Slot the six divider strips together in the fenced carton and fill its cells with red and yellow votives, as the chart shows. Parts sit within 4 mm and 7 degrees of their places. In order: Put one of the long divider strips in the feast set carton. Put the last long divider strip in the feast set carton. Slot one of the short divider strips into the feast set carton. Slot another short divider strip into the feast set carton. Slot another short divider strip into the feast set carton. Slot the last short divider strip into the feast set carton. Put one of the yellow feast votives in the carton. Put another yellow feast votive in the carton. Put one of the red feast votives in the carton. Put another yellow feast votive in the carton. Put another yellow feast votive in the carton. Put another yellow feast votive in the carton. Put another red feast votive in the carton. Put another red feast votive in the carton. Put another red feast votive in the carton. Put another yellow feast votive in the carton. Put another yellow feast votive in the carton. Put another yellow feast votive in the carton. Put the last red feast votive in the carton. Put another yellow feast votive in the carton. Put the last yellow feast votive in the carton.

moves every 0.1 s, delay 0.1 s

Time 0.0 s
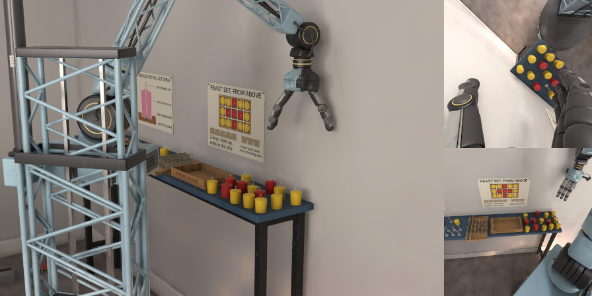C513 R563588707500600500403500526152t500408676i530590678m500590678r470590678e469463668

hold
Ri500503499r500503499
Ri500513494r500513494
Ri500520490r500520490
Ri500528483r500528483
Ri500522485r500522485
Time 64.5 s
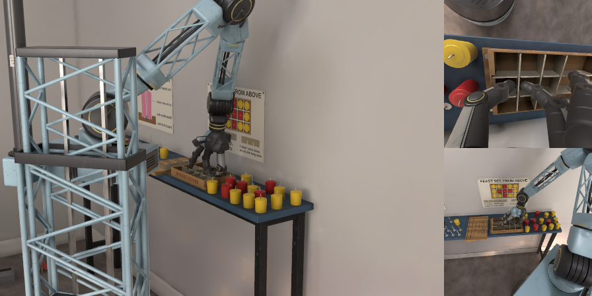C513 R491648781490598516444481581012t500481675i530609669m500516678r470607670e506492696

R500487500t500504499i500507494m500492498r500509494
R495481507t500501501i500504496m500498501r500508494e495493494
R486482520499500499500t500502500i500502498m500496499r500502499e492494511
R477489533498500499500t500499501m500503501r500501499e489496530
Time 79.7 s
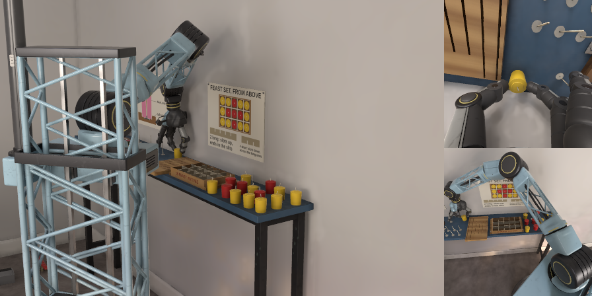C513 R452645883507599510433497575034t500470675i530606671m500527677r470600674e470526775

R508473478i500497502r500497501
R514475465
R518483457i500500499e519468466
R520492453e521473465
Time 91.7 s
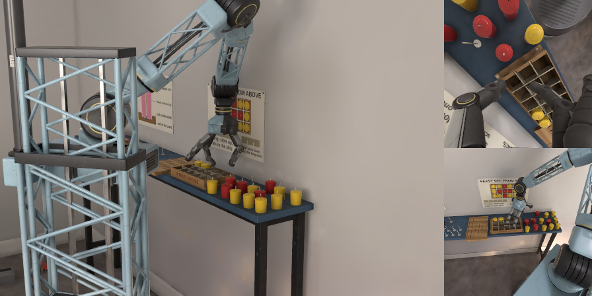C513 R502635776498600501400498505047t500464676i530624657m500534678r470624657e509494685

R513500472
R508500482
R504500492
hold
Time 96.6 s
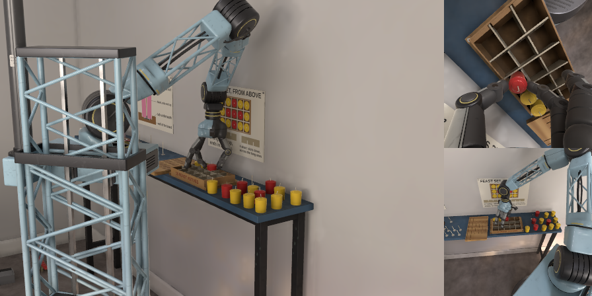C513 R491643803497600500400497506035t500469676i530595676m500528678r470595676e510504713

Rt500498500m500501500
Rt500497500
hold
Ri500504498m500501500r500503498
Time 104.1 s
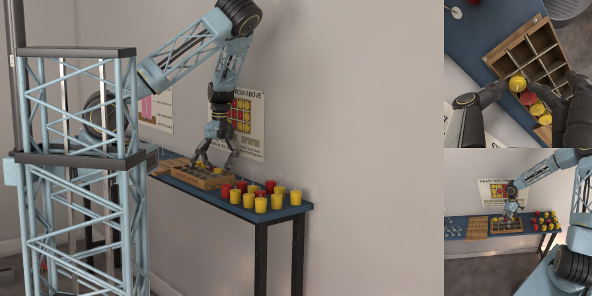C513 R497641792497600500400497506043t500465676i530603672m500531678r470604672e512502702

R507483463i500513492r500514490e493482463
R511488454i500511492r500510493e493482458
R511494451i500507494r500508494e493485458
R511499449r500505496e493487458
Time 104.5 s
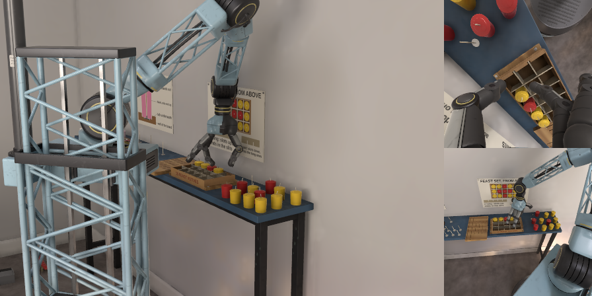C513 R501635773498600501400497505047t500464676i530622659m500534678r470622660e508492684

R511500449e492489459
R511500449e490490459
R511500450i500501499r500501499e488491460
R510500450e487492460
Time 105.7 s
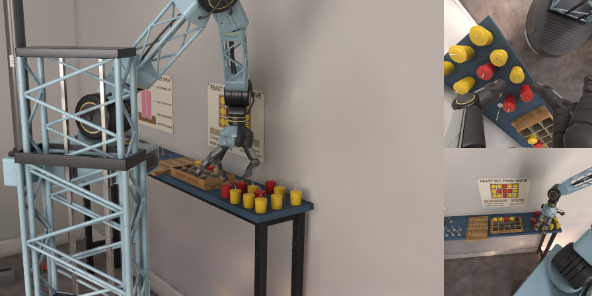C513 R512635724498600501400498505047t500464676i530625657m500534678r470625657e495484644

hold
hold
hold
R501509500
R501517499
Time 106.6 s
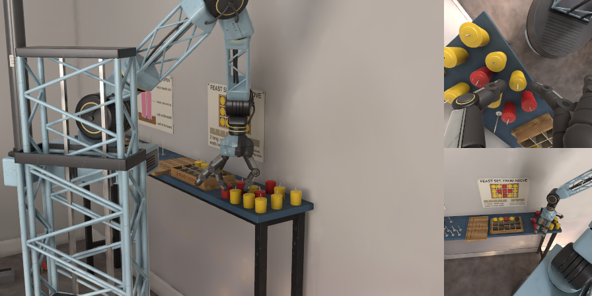C513 R512644724497600500400497505047t500464676i530625657m500534678r470625657e500488648

Rt500504500m500495500
Rt500504500m500495500
Rt500504500
R500500500t500500501m500499500
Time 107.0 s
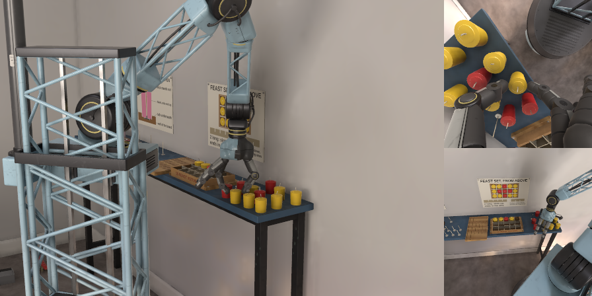C513 R512646724498600500400498505037t500468676i530625657m500528678r470625657e502490648

Rt500502499i500498502m500495498r500498502
Rt500505498i500494505m500491497r500493506
R500499500t500507498i500493506m500489497
R500491500t500507498i500492506r500492506
R500480501t500507498i500492506m500489497r500492506
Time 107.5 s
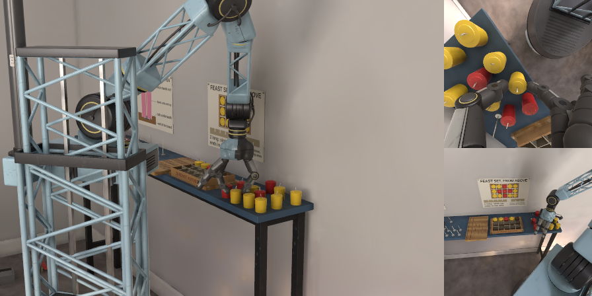C513 R512646724498600500400498505034t500469675i530620661m500527677r470620661e502490648

R499468507t500508498i500492506r500492506
R498461514i500492505r500492505e480484496
R495467529i500492505r500492505e491490508
R494478542i500492505r500492505e504498523
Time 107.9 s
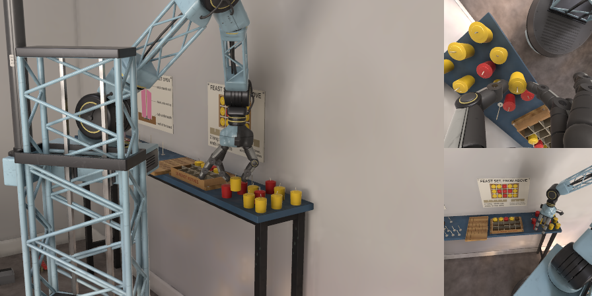C513 R512631728498600500400498506034t500469675i530609668m500526677r470609669e494482648

R494490551i500492505r500492505e513504535
R492497553i500492504r500492504e518509539
R491500553i500493504r500495502e518511541
R492500553i500494503r500497501e516511542
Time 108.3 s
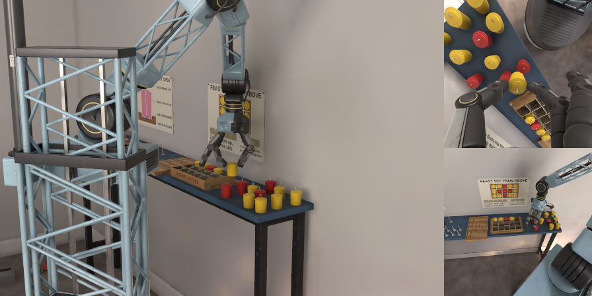C513 R508627750497600500400497506034t500469675i530600674m500526677r470599675e501485664

R493500553r500496501e514511542
R493500552e512512541
R493504550e511514541
R493509544e511516539
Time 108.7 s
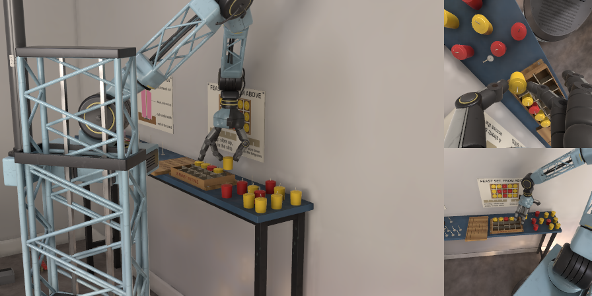C513 R506627770497600500400497506034t500469675i530595676m500526677r470595676e505489678

R496513530e509514528
R498514514e506510516
R499508504e503505506
hold
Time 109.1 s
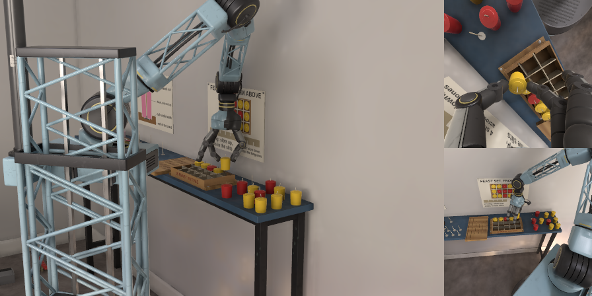C513 R504632783497600500400497506034t500469675i530595676m500526677r470594676e509495691

hold
hold
hold
R500505499
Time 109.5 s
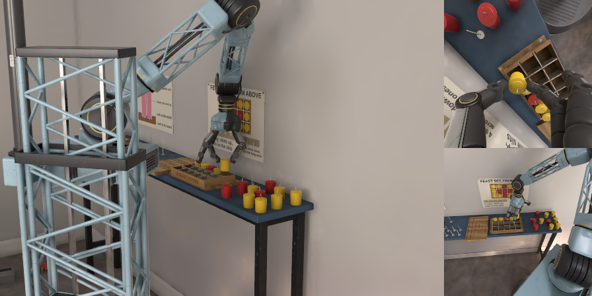C513 R503633783497600500400497506034t500469675i530595676m500526677r470594676e509495691

R500511498
R500516499
R500517500
R500516500
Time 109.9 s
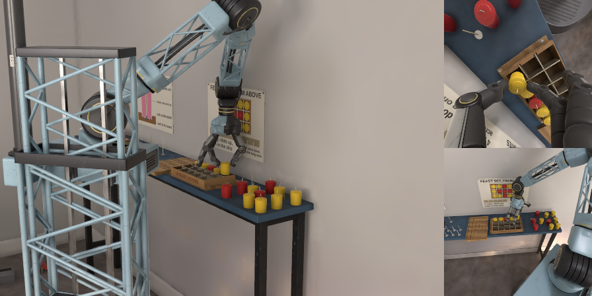C513 R503638783497600500400497506034t500469675i530595676m500526677r470594676e511498693

R499513499t500506499m500492498
R499508499t500502500m500497500
R500503500t500499500m500501500
hold
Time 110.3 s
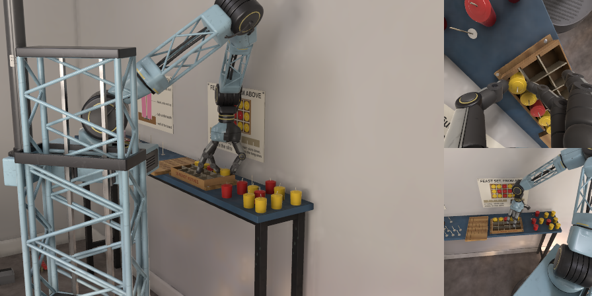C513 R503643783497600500400497506035t500469676i530595676m500527678r470594676e512500695

Rt500499500
Rt500499500m500500499
Rt500498500i500504498m500501500r500504498
Rm500502500
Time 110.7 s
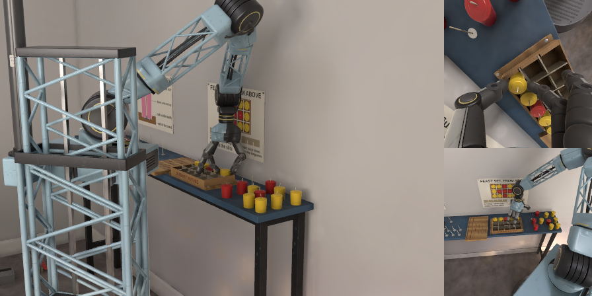C513 R503643783497600500400497506037t500468676i530595676m500529678r470594676e512500695

hold
R500499500t500500499m500500499
R499491502500498500500t500501500i500509495m500499500r500509496e499498497
R497483504500496500500i500516490m500500501r500517490e497496495
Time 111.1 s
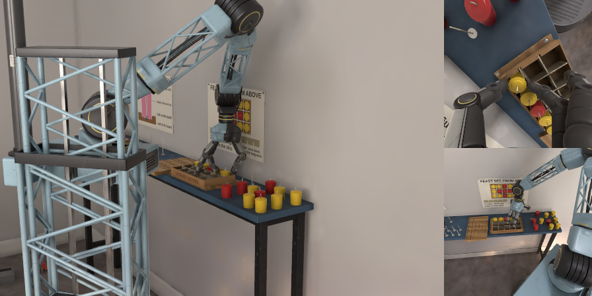C513 R503643783497600500400497506040t500467675i530599675m500530677r470598674e512500695

R494482509500491500500i500516490m500501501r500516491e498497499
R491486514500485500500i500515489r500514491e500501504
R489492516499483500500i500511491r500510492e503506509
R488496517500482500500i500508494r500508493
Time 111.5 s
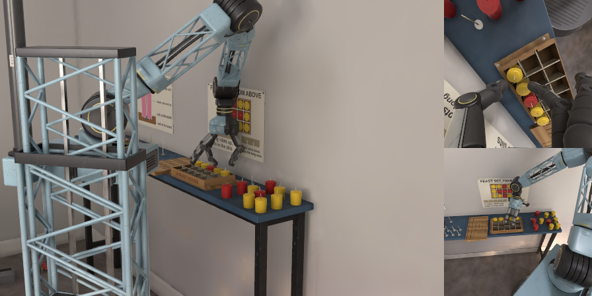C513 R501636787497600500400497492039t500468675i530616664m500530678r470616664e511499694

R488499517500482500500i500505496r500506495
R488500517500482500500
R488500517500482500500
R489500517500481500500i500503497
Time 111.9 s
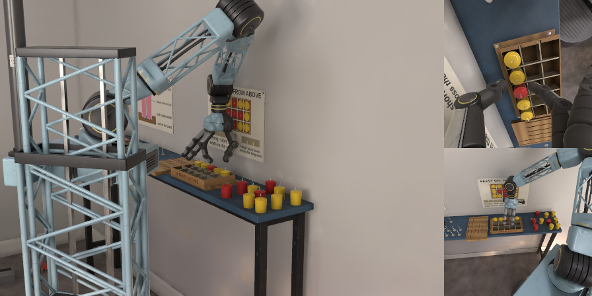C513 R496635794498600499406497465039t500468676i530623659m500530678r470625657e513503700

R488500517500481500500e505513514
R488500518500482500500e505513514
R489500517500482500500
R488501517500482500500
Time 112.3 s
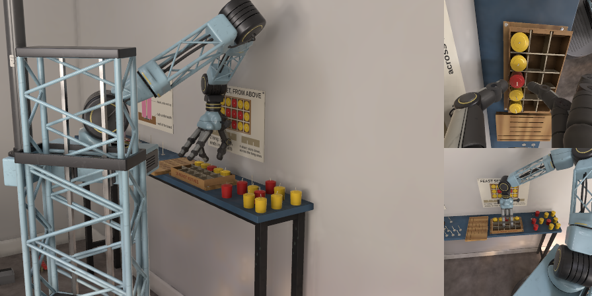C513 R491635801498600498420497440039t500468676i530622659m500530678r470625657e515508706

R489500517500482500500
R488500517501482500500
R488500517501482500500
R488500517500482500500e502513515
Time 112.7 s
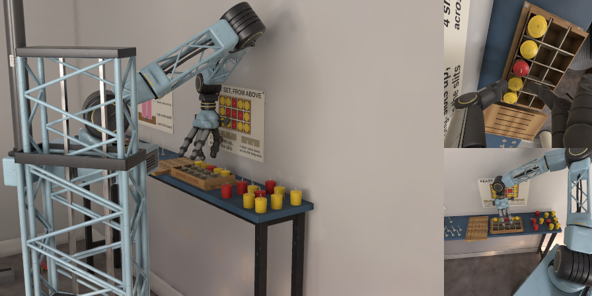C513 R486635810499600498442498419039t500468676i530622659m500530678r470625657e515513715

R488500517500482500500
R489500517500482500500
R489500517500483500500
R489500515500484500500
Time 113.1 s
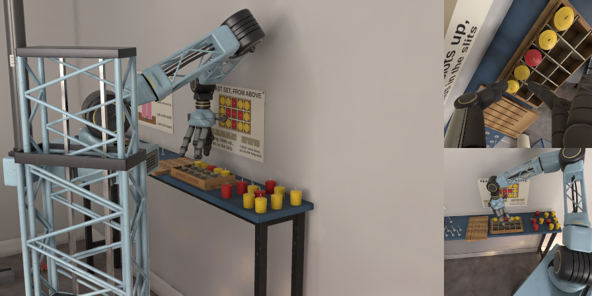C513 R481635817499600498466497406039t500468676i530622659m500530678r470625657e515518722

R492500511500488500500
R495500507501492500500
R497500504
R499500501500499500500
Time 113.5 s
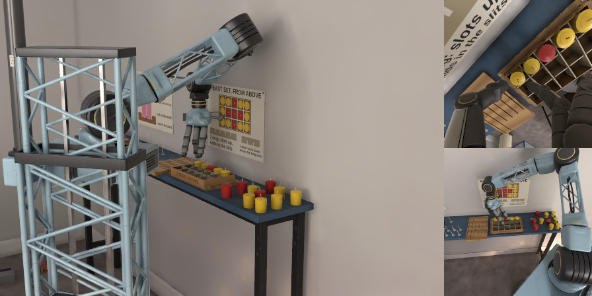C513 R478635822500600498482498402039t500468676i530622659m500530678r470625657e515520725

hold
hold
hold
R501505499e503506500
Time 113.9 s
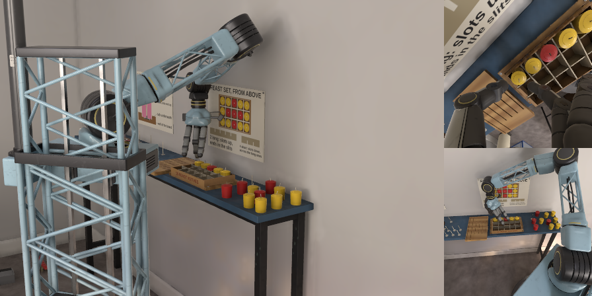C513 R478635822500600498483498402039t500468676i530622659m500530678r470625657e515520725

R501511499
R501514499
R499513500
R499511500
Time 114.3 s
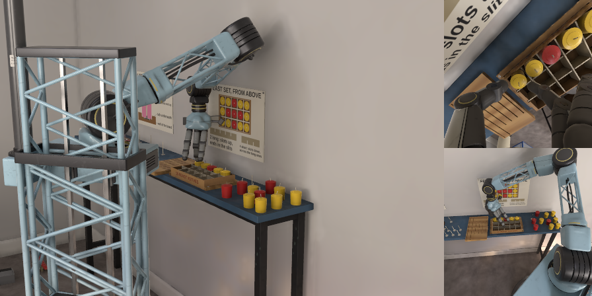C513 R478640821500600498482497402039t500468676i530622659m500530678r470625657e516523726

R500507500t500501500i500502498m500498500
R500503500
R500501500t500504499i500499500m500493498r500496504
R500501499t500502500i500503497m500499500r500500499
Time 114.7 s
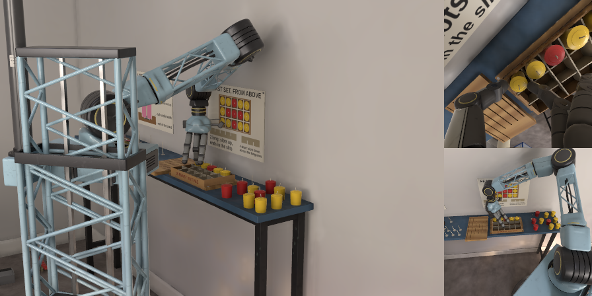C513 R478643822500600498482498402037t500468675i530621660m500529678r470625657e516524727

Ri500503497m500496499r500499501
R501500498t500503500i500501499m500494499r500495504
R501500498i500497503r500492506
Rt500504499i500495504m500494499r500492506
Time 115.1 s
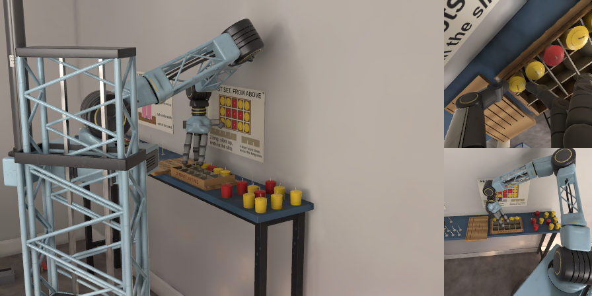C513 R478643821500600498482498402032t500470675i530618663m500525677r470621660e516524726

Rm500497499r500492506
Rt500502500i500499501m500499500r500493505
Ri500501499r500495503
Rt500501500i500503497m500500501r500501500
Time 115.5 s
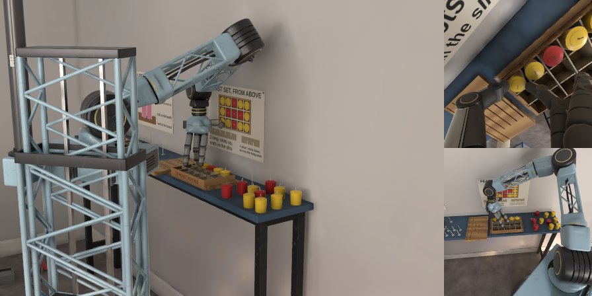C513 R478643821500600498482498402031t500470676i530615665m500525677r470610668e516524726

Ri500504497r500505497
Ri500505496r500504497
Rt500501500i500502498r500499500
Rt500499500i500499501m500500499r500496502
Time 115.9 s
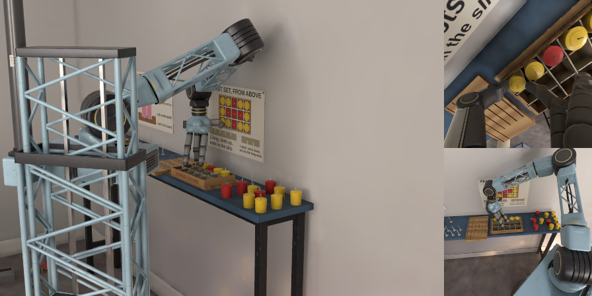C513 R478643821500600498482498402032t500470676i530616665m500525678r470614666e516524726

hold
Rt500498500m500501500
Rm500502500
Rt500498500m500503500
Rt500498500
Rt500499500m500501500
Ri500505496m500501500r500505497
Ri500507494m500501500r500509493
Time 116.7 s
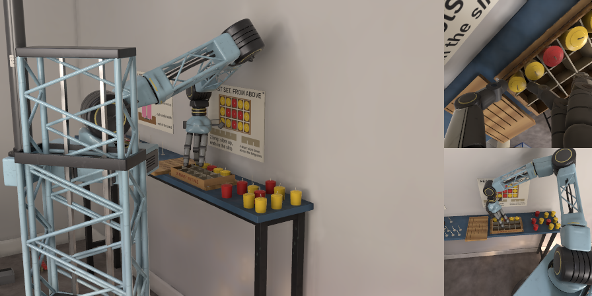C513 R478643821500600498482498402038t500467676i530614666m500528678r470610668e516524726

Ri500506495m500502501r500511492
Ri500505496r500509493
R500499500i500505496
R501493498i500505496r500503497
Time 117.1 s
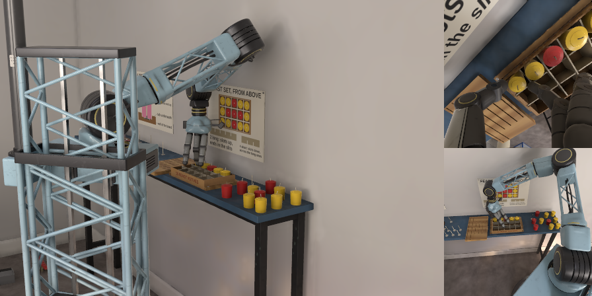C513 R478643821500600498482498402040t500467676i530618663m500530678r470622659e516524726

R504487494i500505495
R512484483i500504496e505490478
R519485473500501500500i500504496e509489467
R523490468i500503497
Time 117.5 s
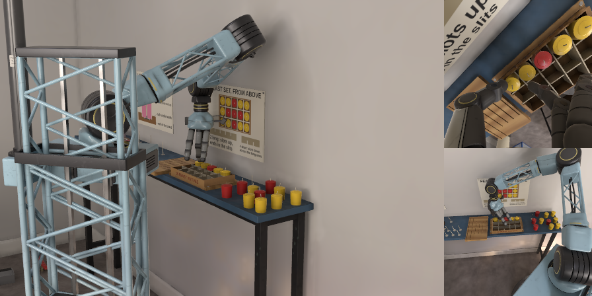C513 R482638816500600498482498402040t500467676i530620661m500530678r470624657e517521721

R522495469
R517498476
R511499484i500503497
R505500493499501500500i500503497
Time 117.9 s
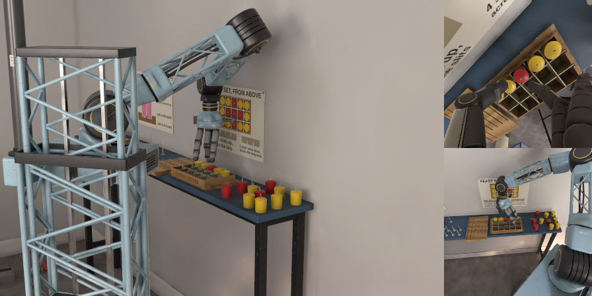C513 R490635803500600498482498402040t500467676i530619662m500530678r470624657e520516706

Ri500503497
Ri500503497
R500500500
hold
Ri500506495
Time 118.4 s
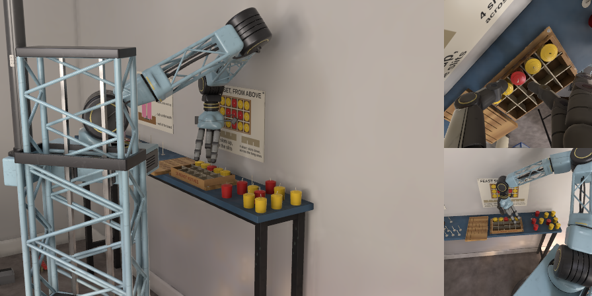C513 R491635803500600497481497402040t500467676i530615665m500530678r470624657e520516706

Ri500506495
hold
R500501500i500505496
R500506500i500505496
R500512500i500505496e504509502
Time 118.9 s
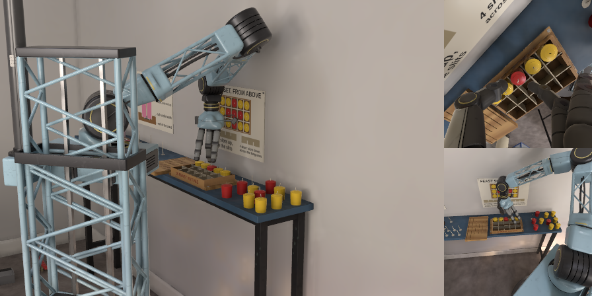C513 R491636803500600497481497402040t500467676i530620662m500530678r470624657e520516706

R500514500i500504496
R500513500
R500509500i500503497
R500507500t500502500i500503497m500497500
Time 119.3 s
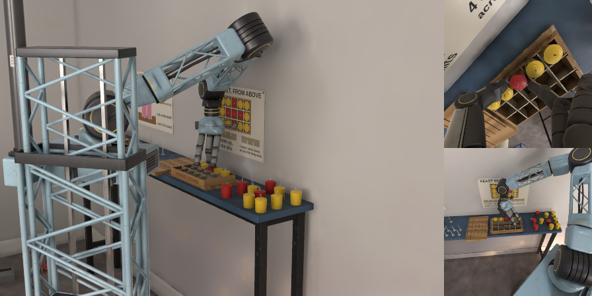C513 R491641803500600497481497402040t500467676i530621660m500530678r470624657e521519707

R500504499m500496499
Rt500505499i500500499m500492498r500497503
R500500499i500497503m500493498r500494505
Rt500501500i500503497m500501500r500501500
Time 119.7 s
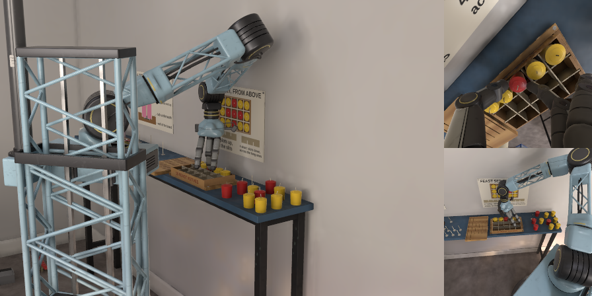C513 R491643803500600497481497402035t500469676i530620661m500527678r470624657e522520708

R500500498i500505496
Ri500507494m500503501
hold
Rm500501500r500501499
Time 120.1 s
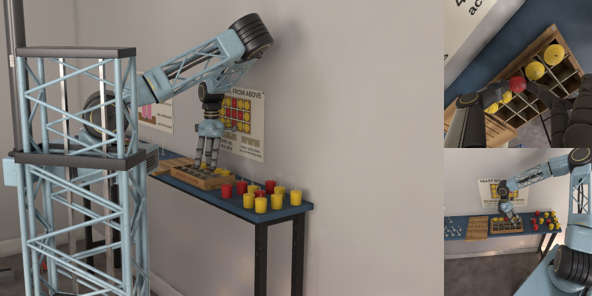C513 R491643802500600497481498402035t500469676i530623659m500528678r470624658e522520707

hold
R500500499m500499500
Rt500501500
R500500500
hold
Rt500499501m500502500
Rt500498501m500503500
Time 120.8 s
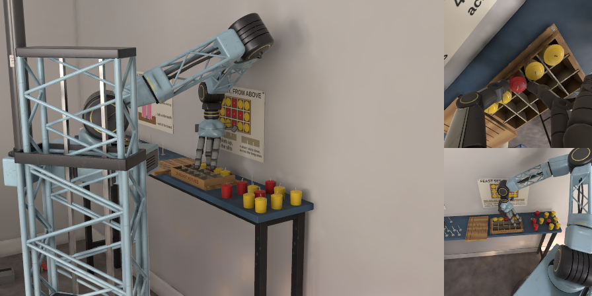C513 R491643802500600497481497402036t500470676i530625657m500529678r470623658e522520707

Rt500497501
Rt500497500m500501500
hold
Rt500497500
hold
Rt500498500
hold
R500499500
R501492497500501500500
R502484493500503500500t500499500m500502500
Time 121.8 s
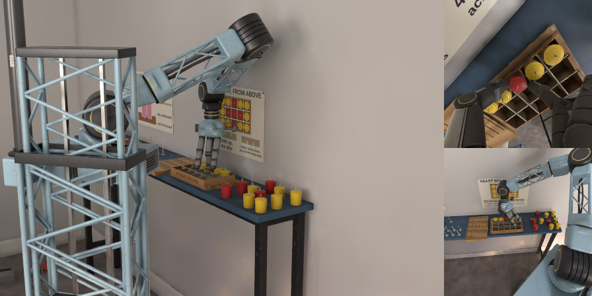C513 R491642802500600497481497402042t500466676i530625657m500531678r470623658e522520707

R506481482500509500500t500498500m500503500e498485477
R510484471500515500500e499483468
R513490465500517501500
R513495464500518501500
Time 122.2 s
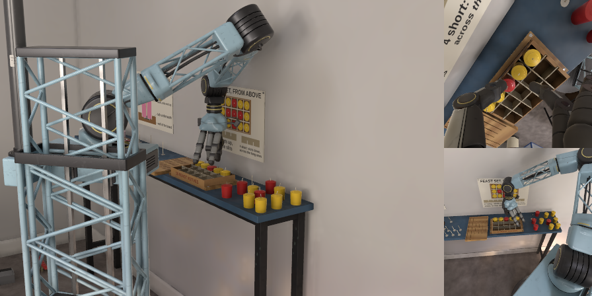C513 R494635793500600498465498406046t500465676i530625657m500533678r470623658e521513698

R513499463500518500500
R513500463500518500500
R513500463499518500500e494488468
R513500464499518500500e494489468
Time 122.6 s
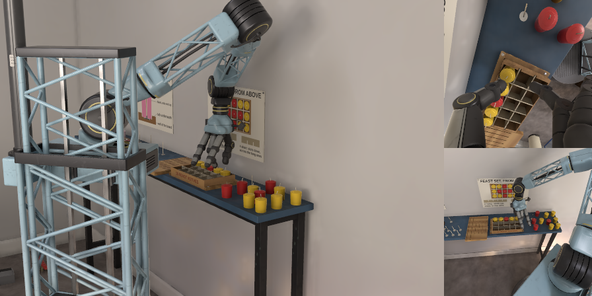C513 R500635777499600499441498419046t500464676i530625657m500534678r470623658e518506683

R513499464499518500500
R513499463500518500500
R513500463500518500500
R513500463500518500500e489489470
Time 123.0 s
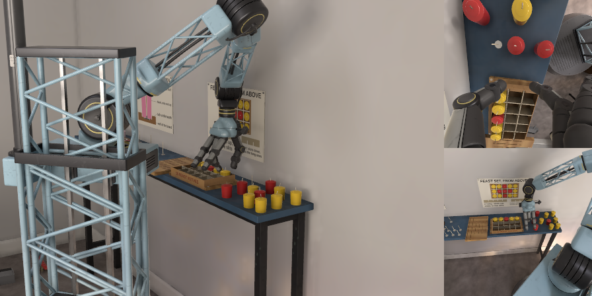C513 R505635761499600499421498438046t500464676i530625657m500534678r470623658e514500670

R513500464499518500500e488490471
R513500463499518501500e487490473
R513500464500518500500e485489473
R513499464500518500500
